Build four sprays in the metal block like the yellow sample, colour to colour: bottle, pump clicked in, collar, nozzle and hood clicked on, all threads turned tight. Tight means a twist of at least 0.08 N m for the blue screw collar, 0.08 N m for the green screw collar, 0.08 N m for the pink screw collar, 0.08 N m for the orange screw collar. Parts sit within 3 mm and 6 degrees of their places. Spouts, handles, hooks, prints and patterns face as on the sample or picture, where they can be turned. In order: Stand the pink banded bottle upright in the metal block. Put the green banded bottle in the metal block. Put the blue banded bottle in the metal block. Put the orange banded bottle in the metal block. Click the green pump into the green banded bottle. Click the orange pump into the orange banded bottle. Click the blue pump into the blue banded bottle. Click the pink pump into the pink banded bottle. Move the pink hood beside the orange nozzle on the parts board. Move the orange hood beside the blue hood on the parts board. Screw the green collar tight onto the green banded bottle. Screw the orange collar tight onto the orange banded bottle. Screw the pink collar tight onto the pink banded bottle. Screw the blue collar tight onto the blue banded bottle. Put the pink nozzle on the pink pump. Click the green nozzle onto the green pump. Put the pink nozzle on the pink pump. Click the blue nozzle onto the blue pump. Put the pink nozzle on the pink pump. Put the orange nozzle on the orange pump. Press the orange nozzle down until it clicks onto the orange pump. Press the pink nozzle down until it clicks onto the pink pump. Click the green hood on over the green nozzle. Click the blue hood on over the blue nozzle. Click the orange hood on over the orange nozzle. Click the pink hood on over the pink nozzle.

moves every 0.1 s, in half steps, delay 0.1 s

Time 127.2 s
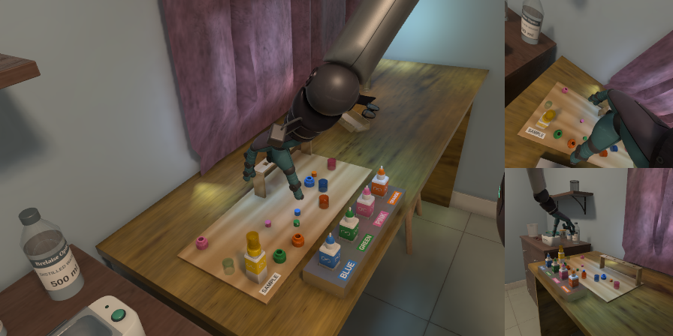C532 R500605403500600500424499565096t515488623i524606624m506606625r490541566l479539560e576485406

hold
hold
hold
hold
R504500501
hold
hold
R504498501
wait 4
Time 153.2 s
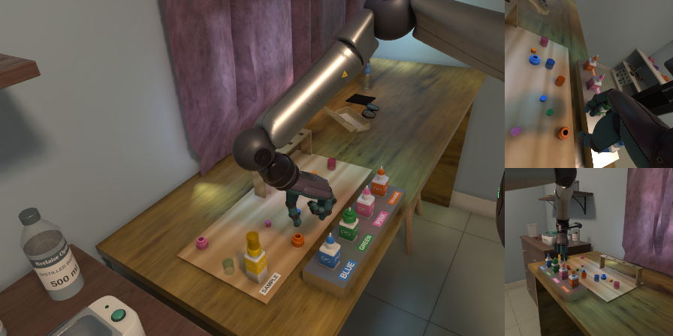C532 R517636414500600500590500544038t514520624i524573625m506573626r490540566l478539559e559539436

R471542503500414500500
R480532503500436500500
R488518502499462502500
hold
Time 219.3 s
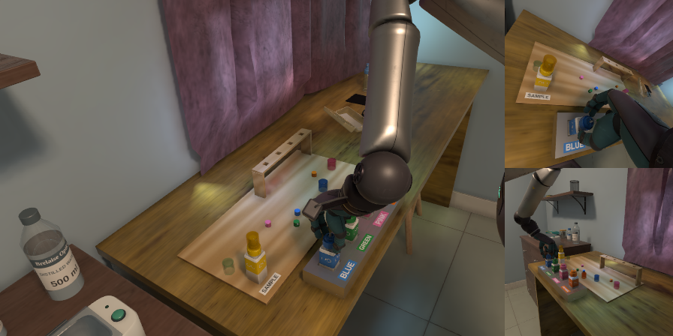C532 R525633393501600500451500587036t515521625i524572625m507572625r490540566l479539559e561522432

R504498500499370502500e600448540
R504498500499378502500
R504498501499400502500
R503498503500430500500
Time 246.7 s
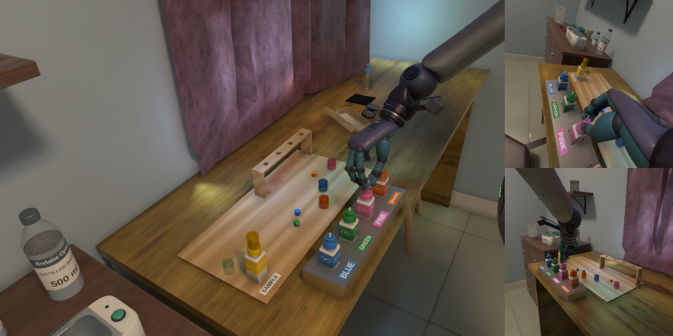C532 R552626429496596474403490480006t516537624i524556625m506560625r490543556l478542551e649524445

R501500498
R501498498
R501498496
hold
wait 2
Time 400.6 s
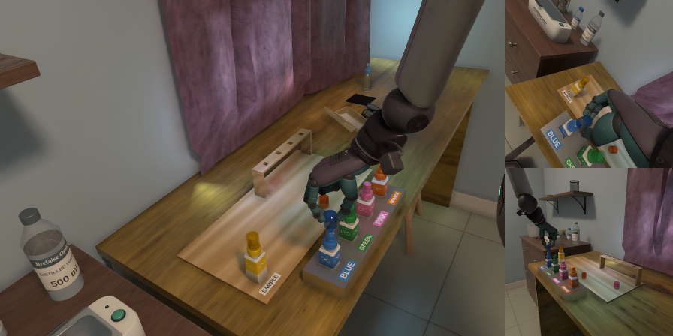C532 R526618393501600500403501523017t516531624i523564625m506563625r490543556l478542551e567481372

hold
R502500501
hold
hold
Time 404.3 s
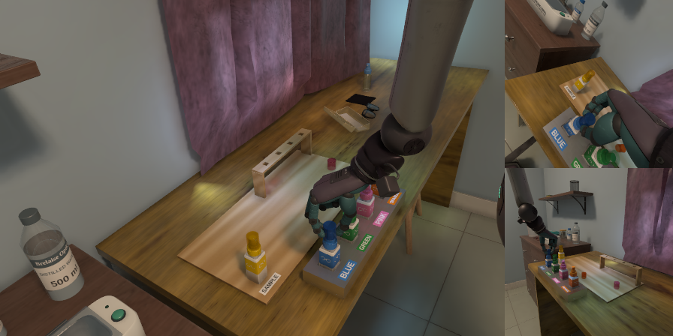C532 R526627393501600500403501524016t515533624i524564626m506562625r490543556l478542551e556490371

R502502501t502517494i498490496m500491496
R502504501t502515495i499491497m500492497
R502508501t501514496i499492497m500493497
R503508499t501508498i499495499m500496499
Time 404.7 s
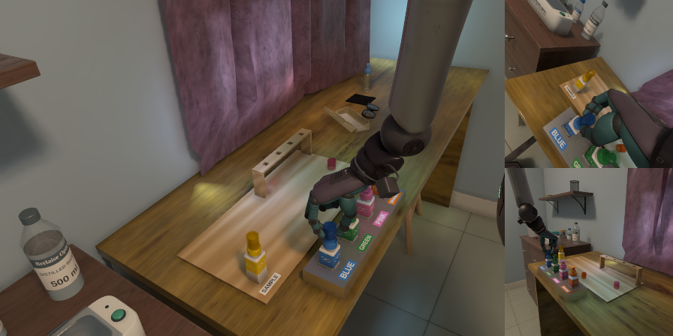C532 R526628393501600500403501524016t515532624i524564625m506562625r490543556l478542551e555490371

Rt500503499i499498499m500499499
R503500499t500499500i499501500m500501500
R502486501t500497500i500503500m500503500
R503470499t500496500i500505500m500505500
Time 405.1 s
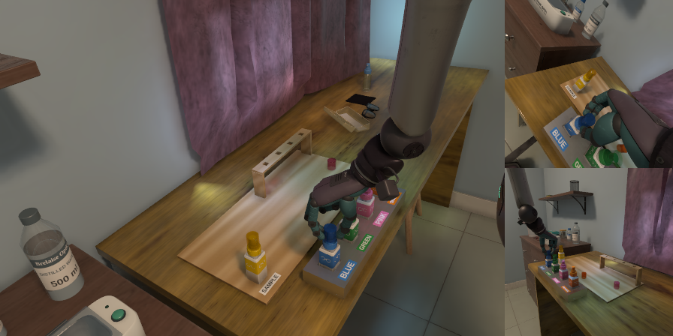C532 R526628393501600500403501524019t515530624i524565625m506563625r490543556l478542551e554491371

R503458499
R503456499501500503500t500497500i500501500m500503500r500499502l500499502
R503468499t500498500r501497503l500499504
R500482500500498500500t500505500i500496500m501495500r500498510l501498508
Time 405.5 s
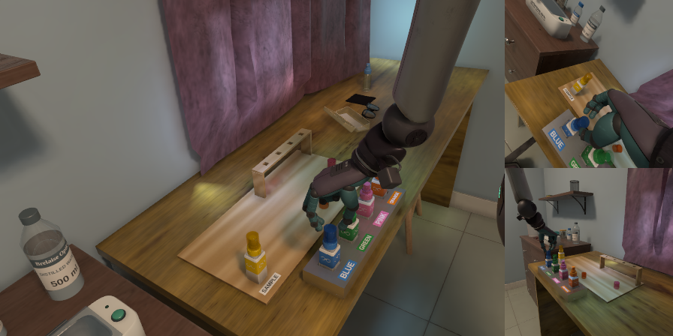C532 R526622393500600500403500524027t515527624i524569625m506568625r490542557l478541552e560486371

Rt500505500i500496500
R502498501500498500500i500496500m500495500r500500506
R504500501500498500500t500504500i500496500m500495500
Rt500503500i500496500m500495500
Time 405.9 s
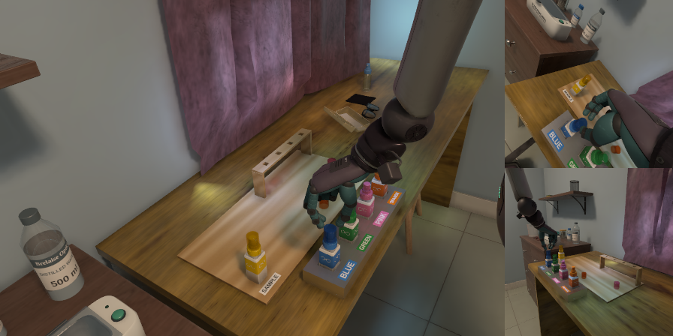C532 R526621393500600500403500523018t515531624i524565625m506563625r490540566l479539559e563484371

Rt500504500i500496500m500495500
Rt500504500i500495500m500495500
R503500499t500504500i500495500m500495500
R503504499t500504500i500495500m500495500
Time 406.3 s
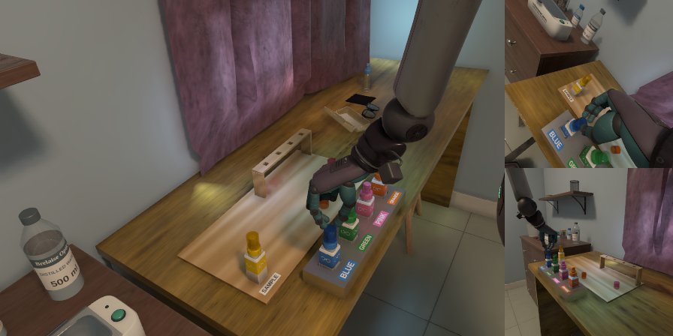C532 R526621393500600500403500522008t515535624i524559625m506557626r490540566l479539559e562484372

R503514499t500504500i500495500m500494500e478516489
R504522501499502502500t500504500i500495500e470524490
R502526501t500504500i500495500e467528491
R506530500500502500500t500503499i500501500e467530496
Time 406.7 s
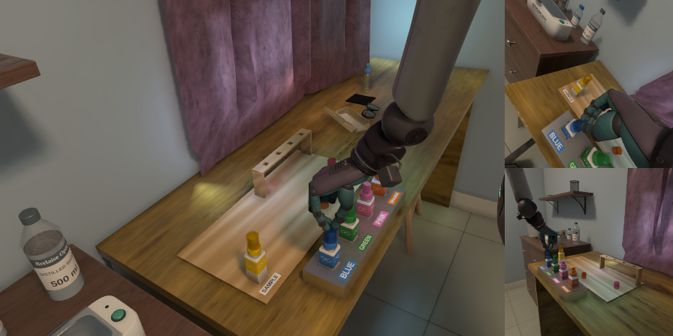C532 R525622393499600500403499523000t515538625i524553625m506550625r490540566l479539559e560485371

R506530500t500507497i499499499m500498499r500500499l500500499
Rt501509497m500499499r500500497l500500497
R506520500
R508510501r500500497
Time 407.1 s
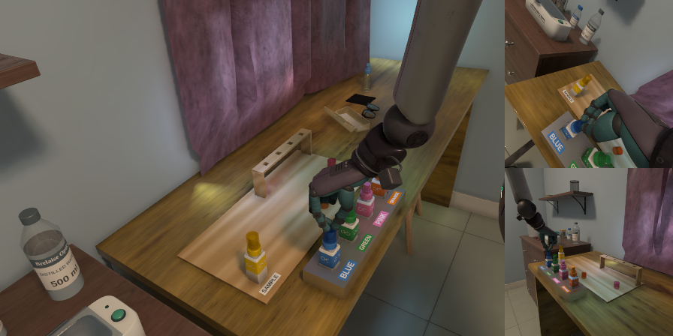C532 R525623392498600500403498524000t514537625i523552624m506548624r490540564l479539558e559487370

R507500503r500500497l500501498
R507492503
R506490502r500501498l500501498
R502492501501502498500t501505498
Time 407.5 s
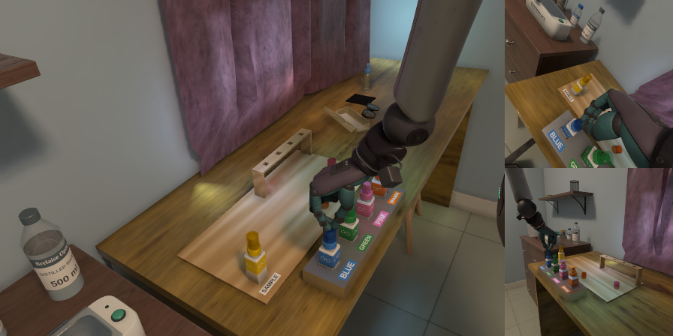C532 R526622393500600500403500524000t515541624i523552625m506550624r490540561l478540555e561486370

Rt500499499i501504500m500504500r500501501l501500500
R502498501500500500500t500489500i501512501m500513501r500500502l500500502
R504506501t500483501i502517501m500519501l500500503
R504516501t500484501i500514501m500517501r500500502l500499504
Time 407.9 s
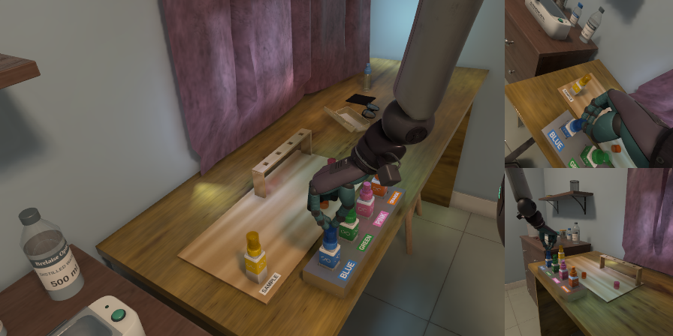C532 R526622393500600500403500524007t515537624i524559625m507557625r490541562l478540556e562485370

R503524499r500500502
R503524499
R503516499r500500502
R504508501
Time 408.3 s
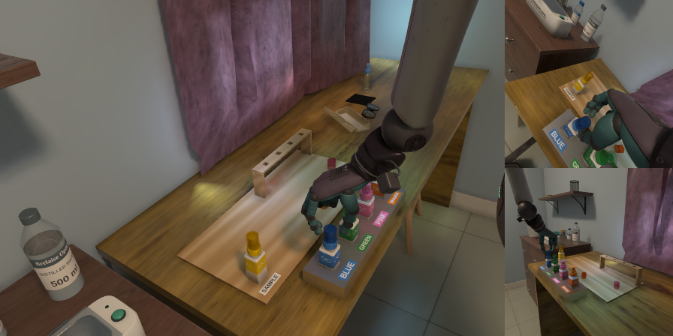C532 R526625392500600500403500524031t515524624i524570626m507571626r490541564l478539559e558488370

Rr500500502
Rt500505500i500494500m500494500r500499501
hold
Ri500494500m500494500
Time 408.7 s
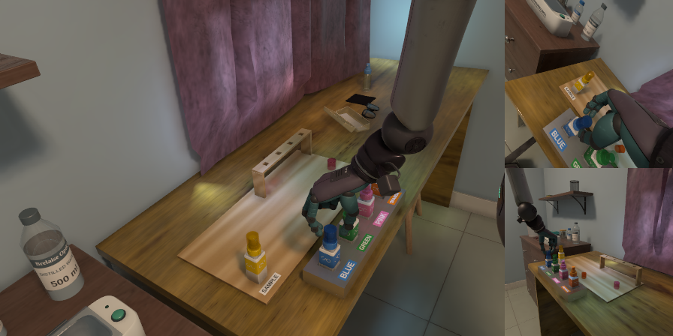C532 R526626393500600500403500524027t515525624i524567626m507568626r490540566l478539559e557489370

Rt500504500i500493500m500494500
Rt499504500i500494500m500494500
Rt499499500i500498499m500494499
Rt500503499i500497499m500498499
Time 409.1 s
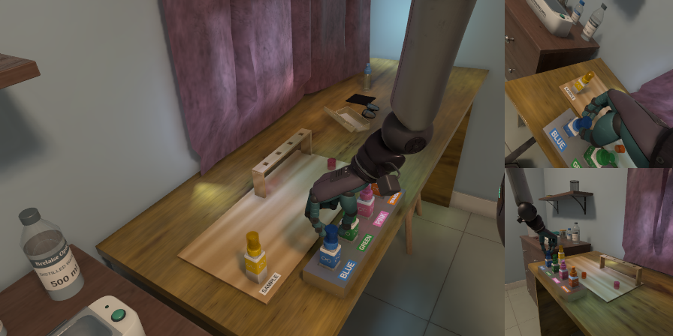C532 R526626393500600500403500524019t515528625i524561626m507562626r490540566l478539559e557489370

Rt501509497i499496498m500498498r500501499l500500499
Rt502513497i499495499m499498498r500500497l501500497
Rt501510498i499496499
Ri499495499m500496499r500500497
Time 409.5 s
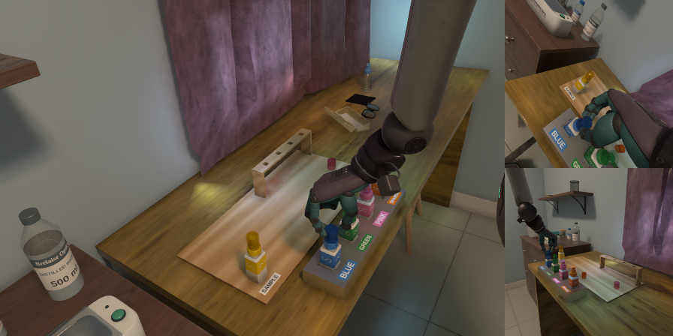C532 R526626393500600500403500524018t515529624i524561626m506562625r490540564l479539557e557489370

R502496501i499494498r500500497l500500498
R502494501l500500498
R502490501r500500497l500500498
R503488499r499500497l500501498
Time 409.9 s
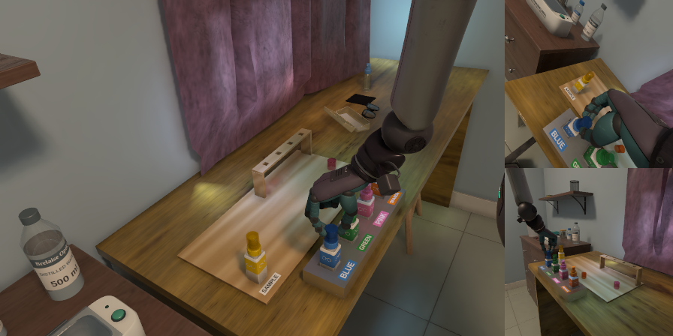C532 R526626393500600500403500524018t515529624i524561626m507562626r491540561l479540555e557489370

Rt501510497m499495498l500501498
R502494501r500501498l500501498
Rr500501498l500501498
hold
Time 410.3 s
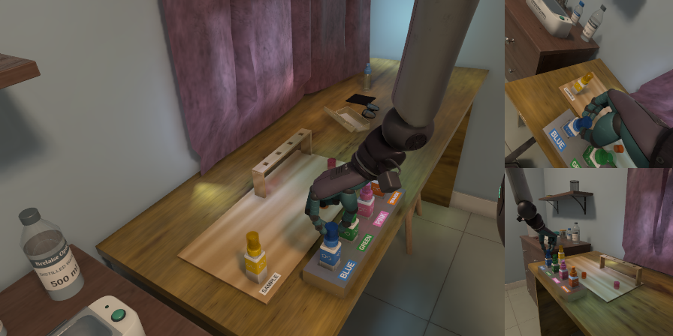C532 R526624393500600500403500524017t515529624i524561626m506562625r490540558l478541552e558487370

Rt501511497i499494498r500501499l500501499
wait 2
R503502499r499502499
R503506499t502512497m500495498
R503508499i499493498
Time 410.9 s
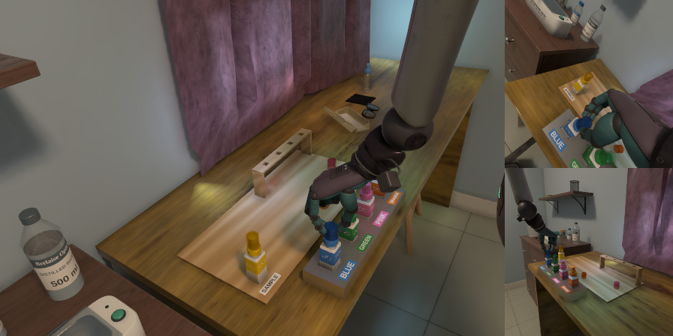C532 R526625393500600500403500524017t515529624i524561625m506562625r490542556l478542551e558487370

R504508501
hold
R504502501t501509498i499495499m500496499
Rt500503499i500498499m500499499
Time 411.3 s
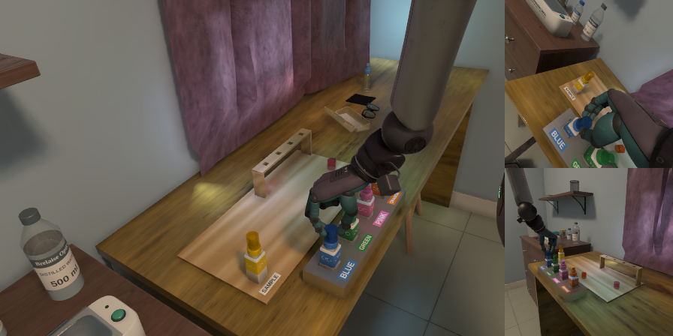C532 R526626393500600500403500524017t515529624i524561626m506561625r490543556l478542551e557489370

R503498499t500499500i500501500m500501500
R502486501t500497500i500503500m500503500
R502472505500502500500t500495500i500505500m500505500
R504458523500512500500t500493500i499510500m500508500r500498504l501498503
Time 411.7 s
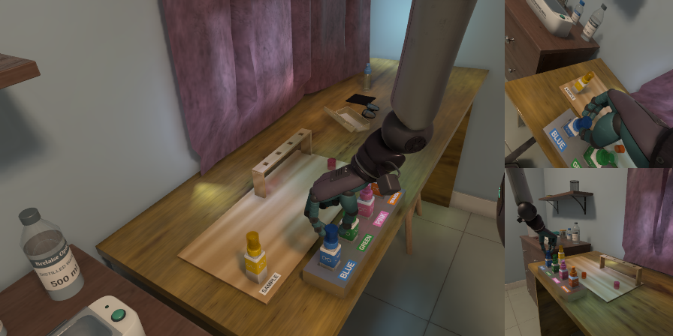C532 R526625393500600500403500524022t515527624i524563626m506564626r490543556l478542551e557488370

R507452548500526500500t500496500i499507500r500499503l500499503
R510462590500548500500t500499500m500504500r500498507l501498506
R515482626500568500500i500501500m500502500r500500504l500500504
R516512655500584500500r500500504
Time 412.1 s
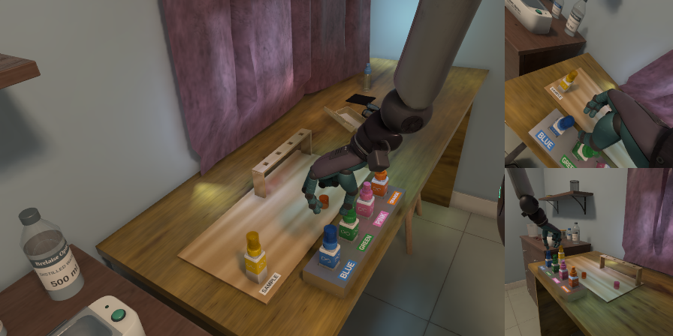C532 R527618402500600500409500541034t515522624i523571626m506571626r490541561l478540556e565482372

R518542666500590500500r500500502l500500502
R517578668502592501500r500500502e393600526
R518604662502588501500r500500502e379630534
R516606633502572501500r500500502l501500501e393630531
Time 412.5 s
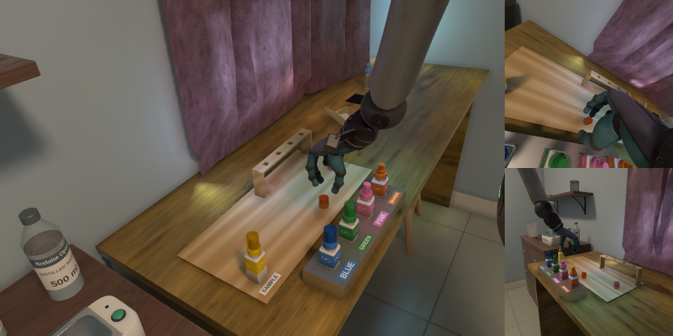C532 R529626430500600499442501581034t515523624i524571626m506572626r490541564l478540558e555490377

R512588599502554501500r500499501
R509554558502532501500r500499501
R506526528l500499501
hold
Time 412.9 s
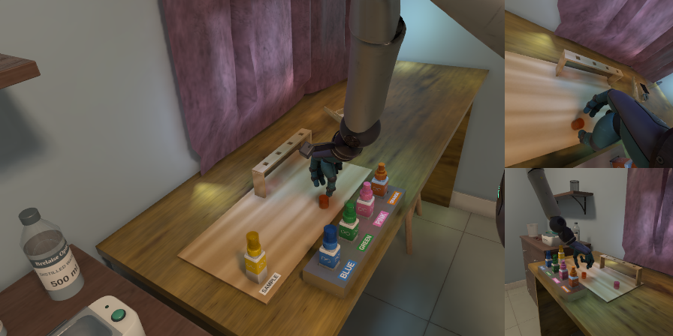C532 R531640446500600499469500595034t515523624i524571626m506572626r490540566l479540559e541509382

hold
hold
hold
R502504501
R502508501
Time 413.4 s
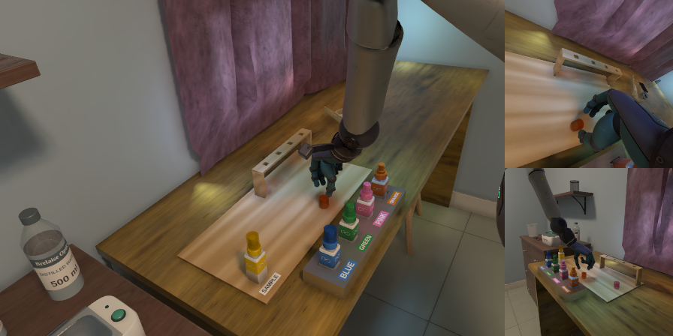C532 R531640447500600500469500595034t515523624i524571626m506572626r490540566l478539560e540510382

R503520499
R501530498501502498500
R500536500
R500536500
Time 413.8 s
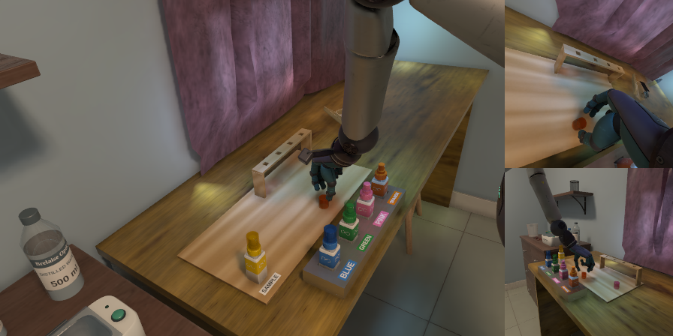C532 R531644447500600500470500595034t515523624i524571626m506572626r490540566l478539560e538513382

R504528501
R504518501t500504500i500494500m500494500
R502508501
Rt500504500i500494500
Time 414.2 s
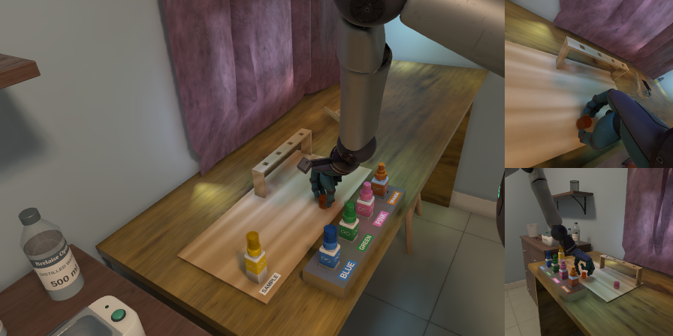C532 R531649447501600500470500595029t515524624i524568626m506569626r490540566l478539560e536518382

Rt500504500i500493499m500494499
Ri500494500m500494500
Rt500504500i500494500
Rt500499500i500501500m500498500
